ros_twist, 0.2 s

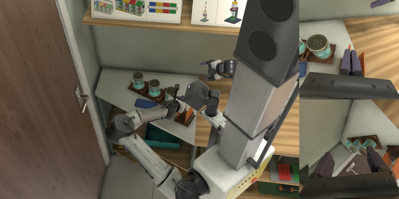R 486 -328 222, 75 18 -64, -67 15 -73, 78. L 455 -130 160, 29 -82 -48, -94 -34 0, 2. Base. Camera -293 626 1540, 49 -36 -79, -62 -79 -3

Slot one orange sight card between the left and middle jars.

right_twist: {linear: {x: 0.000, y: 0.000, z: 0.000}, angular: {x: 0.00, y: 0.00, z: 0.00}}
right_gripper: {position: 0.078}
left_twist: {linear: {x: 0.057, y: 0.008, z: 0.182}, angular: {x: 0.00, y: 0.00, z: 0.00}}
left_gripper: {position: 0.000}
cmd_vel: {linear: {x: 0.000, y: 0.000}, angular: {z: 0.00}}
